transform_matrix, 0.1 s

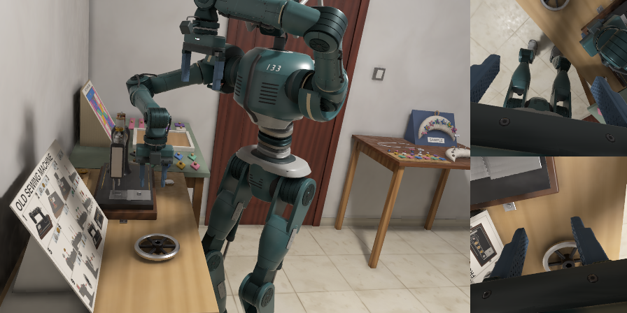R 434 -103 141, 0 0 -100, -84 55 0, 52. L 414 44 486, 0 0 -100, 0 -100 0, 110. Base. Camera 1144 810 641, -73 -61 -32, -67 73 13
right matrix: -0.546 -0.838 -0.005 0.434 -0.838 0.546 -0.003 -0.103 0.005 0.002 -1.000 0.141; gripper: 0.052
left matrix: 1.000 0.000 0.001 0.414 0.000 -1.000 0.001 0.044 0.001 -0.001 -1.000 0.486; gripper: 0.110
base: 0.000 0.000 0.000

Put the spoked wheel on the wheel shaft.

right matrix: -0.617 -0.787 0.000 0.458 -0.787 0.617 0.005 -0.060 -0.004 0.003 -1.000 0.118
left matrix: 1.000 0.000 0.000 0.414 0.000 -1.000 0.000 0.044 0.000 0.000 -1.000 0.486
